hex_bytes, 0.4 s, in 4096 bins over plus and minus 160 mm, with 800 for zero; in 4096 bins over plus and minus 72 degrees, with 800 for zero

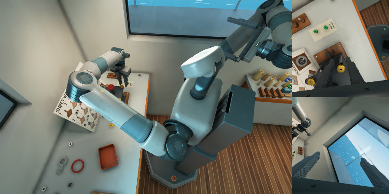R 345 377 608, -71 8 70, 48 -67 57, 128. L -163 786 659, 0 100 0, 92 0 -40, 36. Base. Camera 1783, 0 82 57, 100 0 0

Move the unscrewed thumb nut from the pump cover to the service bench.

8047FD7FD8008008000007607F5800800800800B7F800800800
